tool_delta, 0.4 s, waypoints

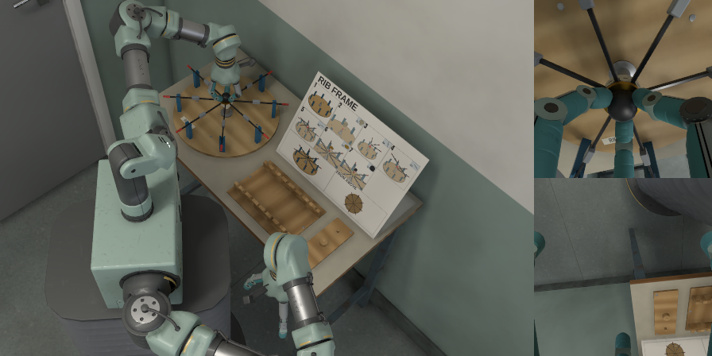R 87 1367 577, 0 100 0, -9 0 100, 142, tips 0 -82 147, 71 41 147, -71 41 147. L -65 1493 1316, 1 100 0, 81 -1 -59, 22, tips 0 18 146, 16 -10 146, -18 -9 146. Base. Camera 1592, 4 83 56, 100 -4 0

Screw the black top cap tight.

R500500500500500500500 L500499500501499512485t500490496i491512494m513502495 B500500500
